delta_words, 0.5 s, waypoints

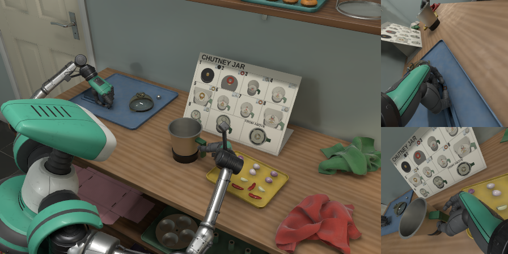R 49 784 976, -69 41 60, 72 28 63, 20, tips 15 23 124, 15 71 125, 7 43 74, -10 40 66, -21 39 59. L -389 872 1372, 4 100 4, -85 1 53, 9, tips 17 -30 106, 18 -64 107, 6 -43 74, -10 -40 66, -21 -39 60. Base. Camera 878, 0 58 81, 100 0 0

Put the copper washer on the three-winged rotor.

R right 0 open 1t500500500i500500500m500500499r500500500l500500500 L right 1 down 2 away 1 tipaway 0 close 9t500495501i500508500m500500501r500499500l500500500 B500500500
